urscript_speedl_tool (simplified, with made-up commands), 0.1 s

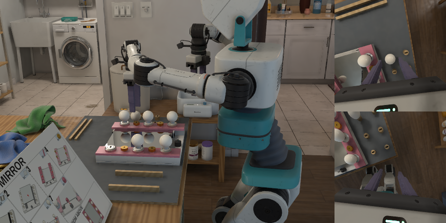R 125 495 1579, 0 100 0, 57 0 82, 57. L -151 550 1549, 0 100 0, 23 0 97, 62. Base. Camera 651, -1 35 94, 100 2 0

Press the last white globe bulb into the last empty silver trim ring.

right: speedl(in_tool([0.000, 0.000, 0.000, 0.00, 0.00, 0.00]), a=5)
right: rq_move(141)
left: speedl(in_tool([0.000, 0.000, 0.000, 0.00, 0.00, 0.00]), a=5)
left: rq_move(132)
set_base([0.000, 0.000, 0.00])
